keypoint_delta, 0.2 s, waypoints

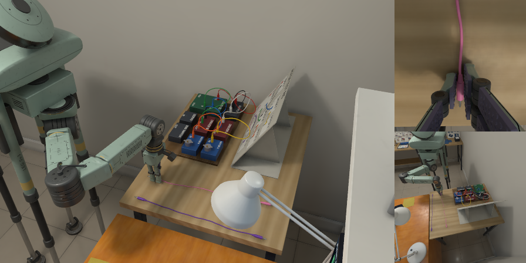R -157 1042 1053, 0 100 0, -37 0 -93, 9. Base. Camera 1059, 0 61 79, 100 0 0

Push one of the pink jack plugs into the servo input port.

R499480502496499491502499507 B500500500
